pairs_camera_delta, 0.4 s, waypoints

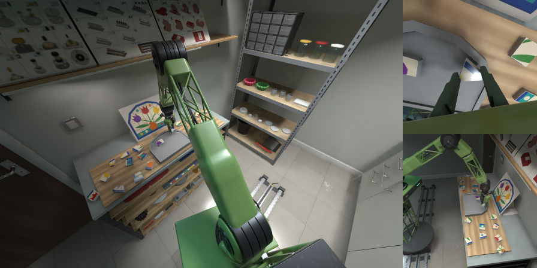R -255 -36 1156, 0 71 70, 24 -68 69, 44. Base. Camera 1740, 0 -71 -70

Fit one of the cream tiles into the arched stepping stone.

position x=+0 y=+2 z=+1 grip=-10 | base forward=+0 left=+0 turn_left=+0.0
